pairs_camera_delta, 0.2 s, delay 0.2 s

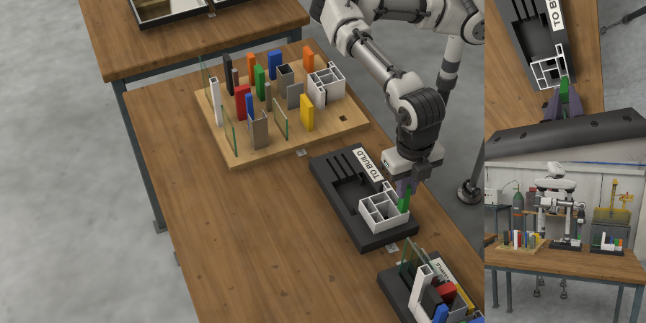R 336 58 1195, 9 67 74, 94 -30 16, 14. Base. Camera 1071, -8 -66 -74

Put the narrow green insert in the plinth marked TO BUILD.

position x=+4 y=+28 z=+31 rotation rx=+0.3 ry=-0.3 rz=+0.3 grip=-14 | base forward=+0 left=+0 turn_left=+0.0
